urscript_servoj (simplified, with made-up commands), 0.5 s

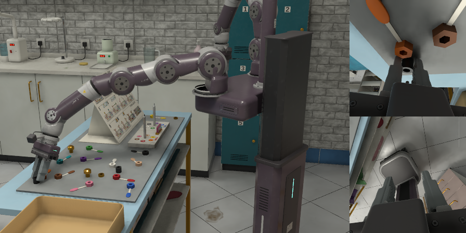R joints 20 6 28 113 0 32 0, 357 -294 246, 1 -1 -100, -33 -94 0, 48. L joints 47 97 -6 33 -29 41 -113, 442 694 29, -2 44 -90, -100 -6 -1, 21. Torso joints 827. Base. Camera -841 1406 698, 63 -71 -31, -75 -66 -1
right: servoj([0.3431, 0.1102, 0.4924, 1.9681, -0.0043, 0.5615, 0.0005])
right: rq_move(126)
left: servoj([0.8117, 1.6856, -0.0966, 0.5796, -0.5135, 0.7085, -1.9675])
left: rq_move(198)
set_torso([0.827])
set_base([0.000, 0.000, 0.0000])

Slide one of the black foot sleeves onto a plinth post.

right: servoj([0.3446, 0.1107, 0.4925, 1.9678, -0.0036, 0.5614, -0.0016])
left: servoj([0.8009, 1.5511, -0.0338, 0.7205, -0.5605, 0.6532, -1.9001])
left: rq_move(212)
set_base([0.000, 0.000, -0.0006])
